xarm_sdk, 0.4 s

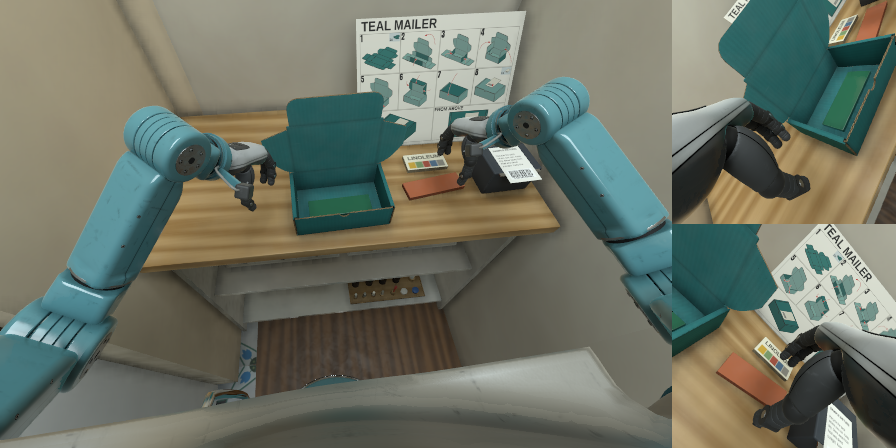R 521 -314 965, 0 0 -100, 100 7 0, 73, tips 15 3 125, 22 91 126, 5 91 126. L 493 87 974, 0 0 -100, -89 45 0, 52, tips 15 -13 125, 21 -80 125, 4 -80 125. Base. Head -8 57. Camera 122 -10 1395, 55 -8 -83, -14 -99 0
right.set_servo_cartesian([520.9, -314.0, 965.4, 179.7, -0.1, 93.9])
right.set_gripper_position(648)
right.move_thumb(15.2, 2.6, 124.7)
right.move_index(21.5, 90.8, 125.7)
right.move_middle(4.6, 90.7, 125.7)
left.set_servo_cartesian([493.1, 87.0, 974.0, 179.8, 0.0, -116.8])
left.set_gripper_position(461)
left.move_thumb(15.3, -13.0, 124.6)
left.move_index(21.3, -80.3, 125.4)
left.move_middle(4.3, -80.0, 125.2)
base.move(0.0, 0.0, 0.0)
head.move(-7.9, 56.6)

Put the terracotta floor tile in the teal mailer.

right.set_servo_cartesian([554.9, -319.6, 906.4, 179.3, 0.0, 96.9])
right.set_gripper_position(651)
right.move_thumb(15.4, 1.8, 124.6)
right.move_index(21.5, 91.0, 125.7)
right.move_middle(4.6, 91.2, 125.7)
left.set_servo_cartesian([493.4, 87.3, 973.6, 179.8, 0.0, -116.8])
left.set_gripper_position(463)
left.move_thumb(15.1, -12.6, 124.2)
left.move_index(21.7, -80.1, 125.8)
left.move_middle(4.4, -80.0, 125.2)
base.move(-0.1, 0.1, 0.0)
head.move(-7.7, 56.6)
